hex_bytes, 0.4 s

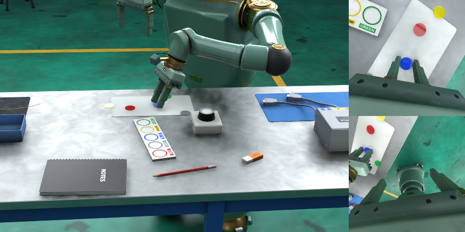R -113 639 1838, 0 100 0, -78 0 63, 110. L -32 822 1663, -37 91 -17, -43 0 90, 31. Camera 839, 1 46 89, 100 -3 0

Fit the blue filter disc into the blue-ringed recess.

8007FE8008008007FF00086F7BA7648008007FFBDC
